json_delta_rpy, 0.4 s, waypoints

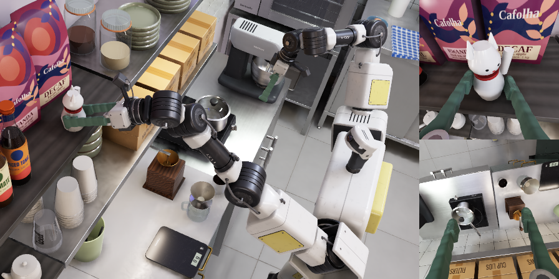R 398 -291 602, 17 1 -99, 0 100 1, 124. L 763 478 928, 90 18 -40, 6 -96 -29, 60. Camera 224 1296 1923, 15 -67 -73, -92 -37 15

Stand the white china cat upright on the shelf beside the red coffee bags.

{"right": {"position": {"x": -0.1, "y": 0.0, "z": -0.1}}, "left": {"rotation": {"roll": 0.1, "pitch": 0.0, "yaw": 0.0}, "grip": 0.61}}
